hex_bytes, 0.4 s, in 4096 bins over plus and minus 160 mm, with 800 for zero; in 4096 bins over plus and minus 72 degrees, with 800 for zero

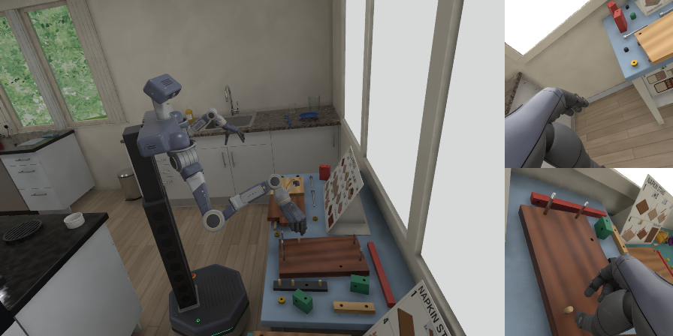R 96 795 975, 0 100 -2, 59 -1 -80, 12, tips 15 28 124, 15 66 125, 7 43 74, -10 40 66, -21 39 60. L -204 642 1763, 0 100 0, -99 0 -11, 96, tips 15 12 123, 21 -106 124, 4 -106 125, -13 -107 122, -28 -104 102. Base. Camera 887, -6 43 90, 99 13 0

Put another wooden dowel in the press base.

7449DC77680D80C7D6E0E800800800800800800800800800800800800800800800800800800800800800000800800800800800800800800800800800800800800800800800800
